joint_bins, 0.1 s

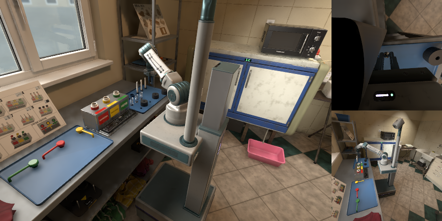R joints 22 65 -40 63 39 61 26, 563 -449 862, 1 -7 -100, -100 -5 -1, 16. Torso joints 526. Base. Camera -289 776 1483, 41 -74 -52, -86 -51 5

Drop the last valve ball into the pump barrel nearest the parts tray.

124 120 126 131 124 134 129 0 128 128 128 128
